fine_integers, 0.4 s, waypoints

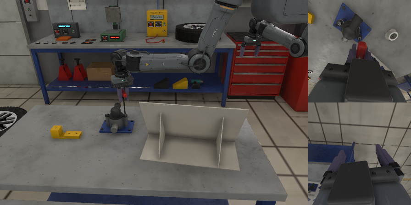R 527 -170 1101, 9 1 -100, 0 -100 -1, 94. L 183 690 1035, -1 0 -100, 24 -97 0, 22. Base. Camera -867 709 1554, 87 -14 -47, -17 -98 -2
52688,-17015,110140,-31246,0,-1448,9400,18287,69048,103546,31187,3742,-89,2172,0,0,0

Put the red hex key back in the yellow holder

52661,-17027,110086,-31245,0,-1447,9400,15538,72111,106690,30609,7141,-36,0,33,-12,3
